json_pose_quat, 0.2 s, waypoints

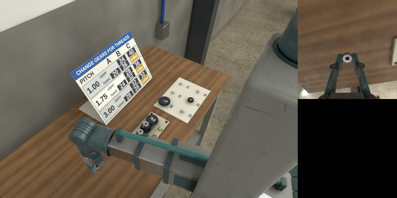R -101 572 59, 0 0 -100, 98 -20 0, 25. Camera -281 200 833, 56 39 -73, 58 -82 1
{"arm": {"position": [-0.101, 0.572, 0.059], "rotation": [0.000, -0.776, -0.631, 0.001], "gripper": 0.025}}

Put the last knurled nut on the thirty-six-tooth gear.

{"arm": {"position": [-0.061, 0.566, 0.097], "rotation": [0.000, -0.720, -0.694, 0.001], "gripper": 0.015}}
